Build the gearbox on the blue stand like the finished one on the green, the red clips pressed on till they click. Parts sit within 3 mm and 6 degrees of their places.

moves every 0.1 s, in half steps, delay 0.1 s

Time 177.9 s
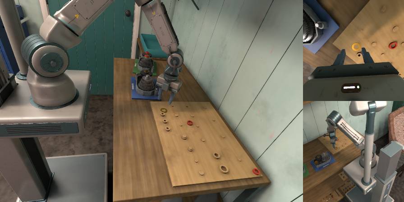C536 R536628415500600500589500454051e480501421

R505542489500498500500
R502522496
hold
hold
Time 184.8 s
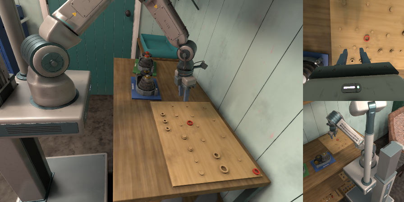C536 R559611404522597501532493405038e480501419

R574518421503520488500e557532463
R574518421503518488500e555534462
R574518421504518486500e554538460
R574520421504520486500
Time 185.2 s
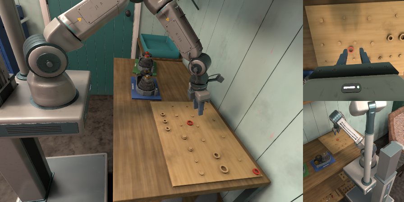C536 R573615389529596499519493402038e489506413

R574520421503520488500
R574518421503518488500
R574518421503518488500
R573520420503518488500
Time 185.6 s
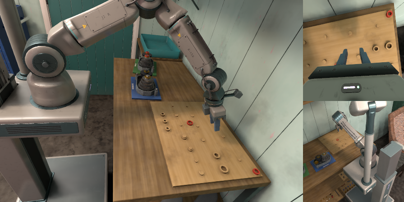C536 R591620370538592496503495400038e503519401

R572520422502518490500
R574518422504516491500e540570452
R574518421502516490500e538574446
R573520420502514490500e534580440
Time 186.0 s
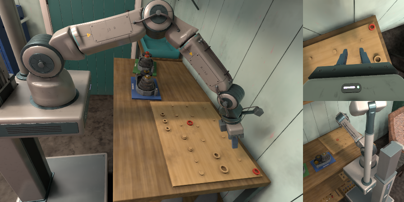C536 R605624355543590493491497400038e509529393

R569518423502512490500
R564518431501510492500
R550518449500508494500
R531520467
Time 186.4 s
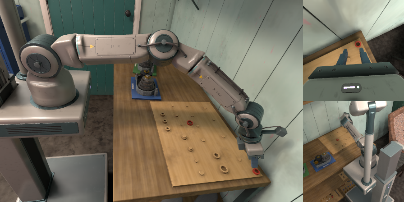C536 R621628336548587490481499402038e516551376

R515512485
hold
hold
hold
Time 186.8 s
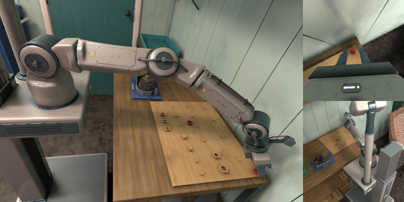C536 R624631333549587489480499402038e517555372

hold
hold
R502512501
R504522502
R502524501502502501500
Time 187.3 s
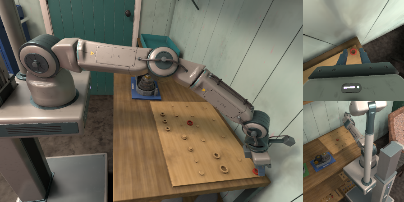C536 R624632334549587489480499402038e517558372

R500514500
R500506500
hold
hold
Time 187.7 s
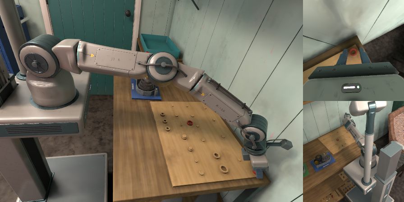C536 R624635334549587490479500402038e517559371

hold
R500500500500500500462
hold
hold
hold
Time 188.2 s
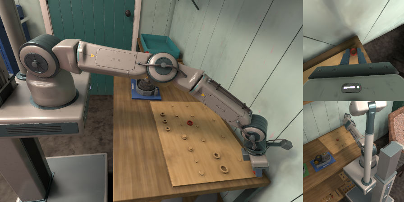C536 R624635334549587490479500402022e517560371

R496488505
R491468511500498500500
R477456529500494500500
R456460553500490500500
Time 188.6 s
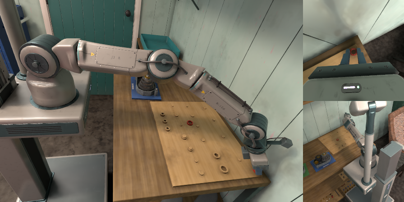C536 R623631335549587490480500402022e516551376

R440472575500488500500e475398576
R430480584500486500500
R428486583499486502500
R430486584499484502500
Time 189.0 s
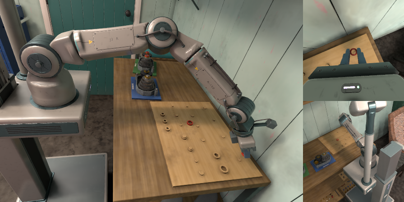C536 R610625351550586495490500401022e510529389

R430486584499482502500
R431486582499482502500
R431486582502482501500
R431486582502480501500e461438505
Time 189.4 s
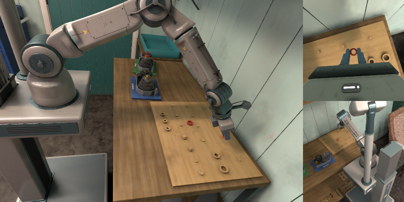C536 R595622369550586501503499400022e501513392

R431486582500480500500
R432486584499480502500
R430486584499480502500
R430486584502478501500
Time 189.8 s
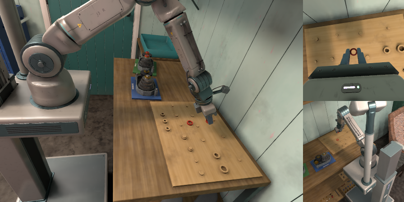C536 R581619388549587508517499402022e493501392

R431486582502478501500
R432486580500478500500e469466481
R438488576500480500500e477474473
R447492560499484502500e492486442
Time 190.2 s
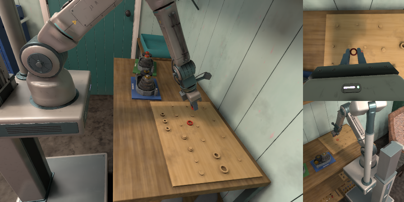C536 R568616403548586515531500405022e487495388

R456494549501486503500e499494435
R460492548502488501500e499496452
R450490563501484498500e493492480
R437486578500480500500e487488501
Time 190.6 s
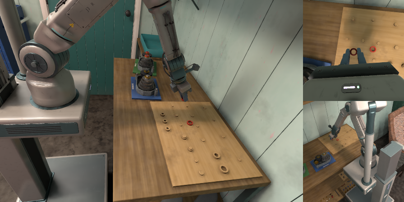C536 R556614417545587521542500409022e485492377

R431486582500480500500e484486513
R428486583500480500500e483486521
R428486583502480501500
R431486582502482501500
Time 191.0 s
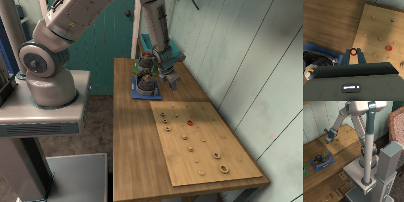C536 R543611433542587527554499416022e483490379

R430486584500482500500
R428486583500482500500e480490542
R429486581500484500500e482492538
R433486578500484500500e482494538
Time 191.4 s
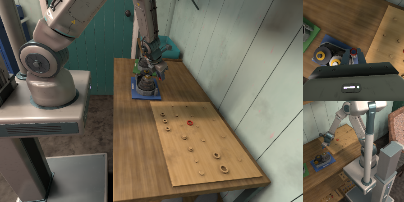C536 R526608453538586533566500425022e478487389

R435488577499486502500e484496539
R440490570499488502500
R453498554500492500500
R470506535
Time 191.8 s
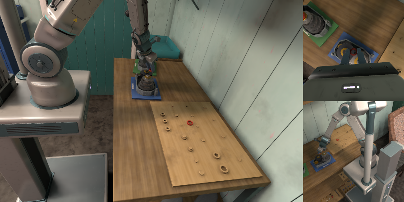C536 R513606469534587536573500432022e475486397

R486506518502498501500
hold
hold
R498508499
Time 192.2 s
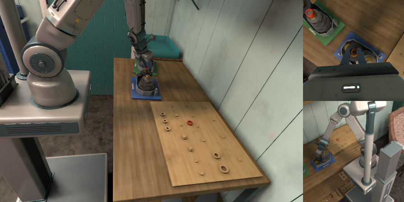C536 R510607473534587537574500432022e476487398

R497514501
R498514499
R498512499
R500510500
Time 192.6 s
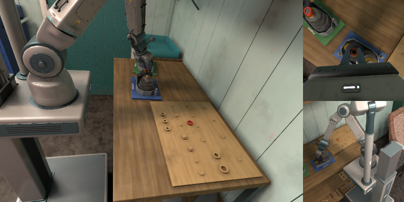C536 R510609473534587537574500433022e478489398

R500508500
R500508500
hold
hold
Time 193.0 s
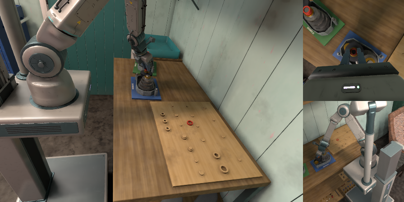C536 R510610472534586537574500432022e479490398

R499504502500500500511
hold
R500500500
hold
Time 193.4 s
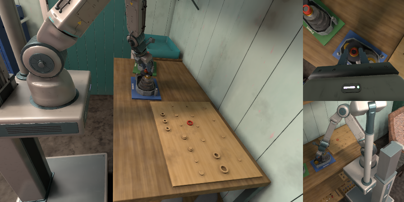C536 R510611473534586537574500432033e479490399

R502500496494500504500e496498505
R501498498489500511500e489496511
R502496501486500514500
R501494503483500515500
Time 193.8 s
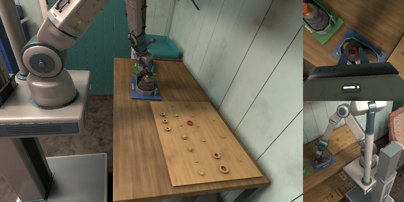C536 R510610472530590532574500432033e478490400

R499494497479500519500
R497494497475500524500
R496494498474500526500
R497494501475500524500
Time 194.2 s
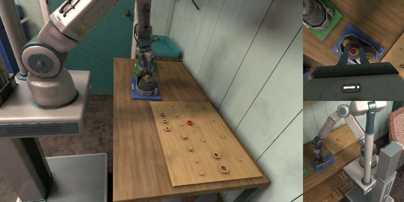C536 R510609472518596519573500432033e486495396

R498496499473500523500
R498498499479500519500
R500500500489500511500
R498498499
